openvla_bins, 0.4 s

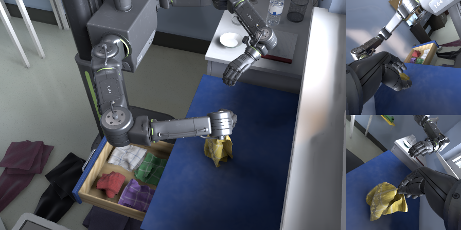R 164 44 1170, 6 56 83, 33 -79 51, 0, tips 13 37 105, 18 47 106, 3 42 107, -11 38 102, -23 40 92. L 218 -133 1303, -24 76 60, 77 -23 60, 29, tips 13 -18 104, 18 -60 105, 3 -60 105, -10 -60 102, -23 -62 92. Base. Camera 1217, -3 -64 -77

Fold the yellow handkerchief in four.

129 124 124 129 130 129 0 128 128 128 128 128 128 128 128 128 128 128 128 128 128 128 129 127 126 122 123 126 97 128 129 128 128 127 128 128 127 128 128 126 128 128 128 128 128 128 128
